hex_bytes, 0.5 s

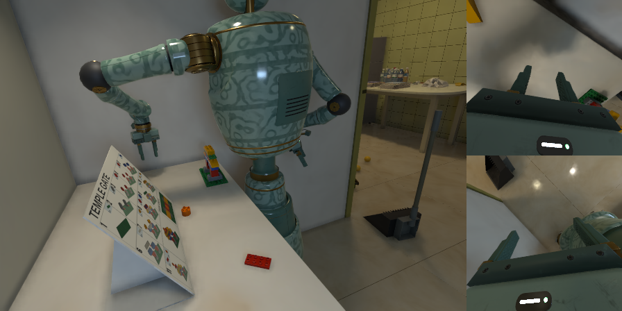R 342 508 1162, 45 89 -6, -20 3 -98, 110. L -417 367 1007, -1 100 0, 83 1 56, 50. Base. Camera 1240, -3 37 93, 100 8 0

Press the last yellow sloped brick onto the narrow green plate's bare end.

8008008008008008000009D43468A87FA7EC6258A9800800800
